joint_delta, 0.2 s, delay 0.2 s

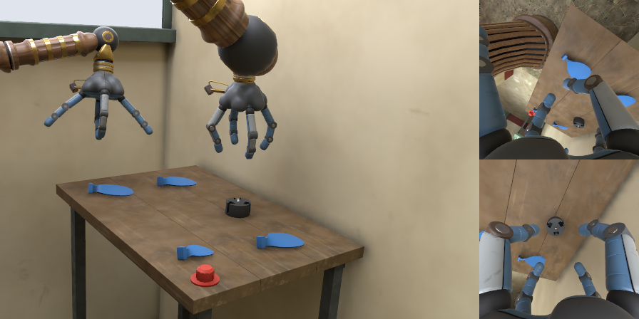R joints 13 51 -75 75 47 -88 76, 717 58 202, 7 3 -100, 94 -34 5, 108, tips 0 -64 179, 64 0 179, 0 64 179, -64 0 179. L joints 97 36 -94 107 56 -109 -95, 452 399 184, -19 -31 -93, 25 90 -35, 29, tips 0 24 179, 146 0 157, 0 -24 179, -146 0 157. Torso joints 599. Base. Camera -171 -1041 550, 60 75 -27, 79 -61 7

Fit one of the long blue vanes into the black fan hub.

R501502501504502496501499t500501500i500500500m500500500r500500500 L500501501507500497504499t500500500i500500501m500500500r500500500 T458 B500500500
